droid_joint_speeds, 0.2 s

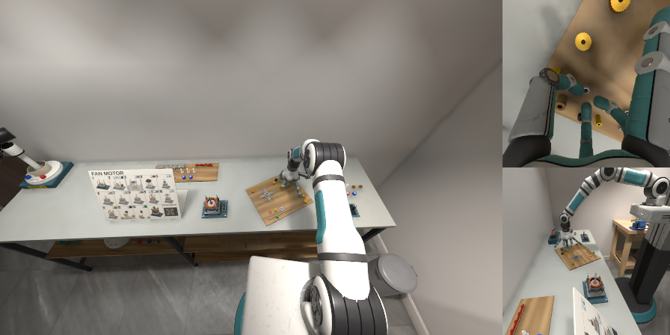R joints -4 70 70 0 41 -104, 696 42 884, -1 0 -100, -31 95 0, 22, tips 0 -19 132, 112 -37 130, 12 16 133, -11 16 133, -105 -34 136. Torso joints 866. Base. Camera 21 196 1808, 64 8 -76, 12 -99 0

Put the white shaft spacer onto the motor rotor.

[-0.02, 0.19, -0.15, 0.00, -0.08, 0.02, 0.86, 0.000, 0.000, 0.000, 0.000, 0.000, 0.000, 0.000, 0.000, 0.000, 0.000, 0.000, 0.000, 0.000, 0.000, 0.000, 0.000, 0.000, 0.000, 0.00]
